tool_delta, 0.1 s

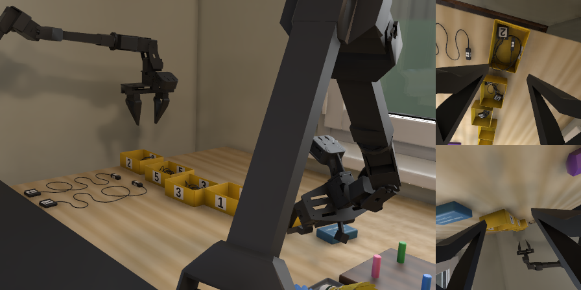R 164 334 816, -43 65 63, -83 -3 -55, 66. L -187 249 1331, -2 100 0, 77 1 64, 56. Camera 1190, 1 23 97, 100 -3 0

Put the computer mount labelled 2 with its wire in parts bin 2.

R500500500 L499500500500499495497
